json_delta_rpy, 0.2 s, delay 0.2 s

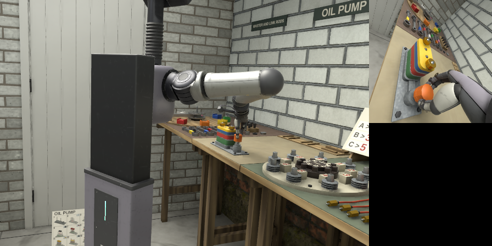R 430 -187 931, 0 0 -100, 95 30 0, 30, tips 13 18 104, 20 61 105, 5 60 105, -8 36 47. Base. Camera -843 -846 1203, 79 60 -16, 61 -79 6

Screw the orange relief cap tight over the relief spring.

{"arm": {"position": {"x": -0.3, "y": -0.2, "z": -2.8}, "rotation": {"roll": 0.1, "pitch": 0.1, "yaw": -9.5}, "grip": 0.18}}
